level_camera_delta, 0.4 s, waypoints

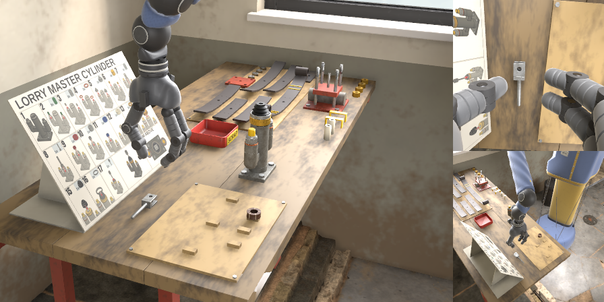R -139 510 1107, 1 100 1, 93 -1 -38, 40, tips 0 -36 177, 15 27 178, -15 27 178. Base. Camera 629, 1 41 91, 100 -2 0

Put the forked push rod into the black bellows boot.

R475541483500500501495t500506500i500501500m500501500 B500500500
